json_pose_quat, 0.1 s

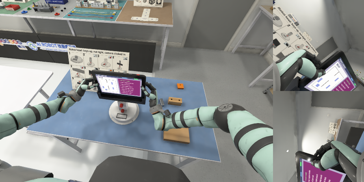R 476 44 275, 15 76 64, 99 -14 -6, 10, tips 14 27 104, 19 50 105, 4 50 105. L 476 279 260, 17 -96 22, -98 -17 -2, 10, tips 13 -27 104, 17 -50 105, 4 -50 105. Base. Camera 88 15 731, 61 10 -79, 16 -99 0
{"right": {"position": [0.476, 0.044, 0.275], "rotation": [0.602, -0.340, -0.256, -0.676], "gripper": 0.010, "thumb": [0.014, 0.027, 0.104], "index": [0.019, 0.050, 0.105], "middle": [0.004, 0.050, 0.105]}, "left": {"position": [0.476, 0.279, 0.260], "rotation": [0.498, 0.474, -0.407, 0.602], "gripper": 0.010, "thumb": [0.013, -0.027, 0.104], "index": [0.017, -0.050, 0.105], "middle": [0.004, -0.050, 0.105]}, "base": [0.000, 0.000, 0.000]}

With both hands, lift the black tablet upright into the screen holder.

{"right": {"position": [0.475, 0.043, 0.265], "rotation": [0.603, -0.341, -0.253, -0.675], "gripper": 0.000, "thumb": [0.016, 0.047, 0.097], "index": [0.017, 0.038, 0.100], "middle": [0.004, 0.041, 0.101]}, "left": {"position": [0.475, 0.281, 0.250], "rotation": [0.498, 0.475, -0.405, 0.602], "gripper": 0.000, "thumb": [0.014, -0.049, 0.095], "index": [0.017, -0.037, 0.099], "middle": [0.004, -0.040, 0.101]}}
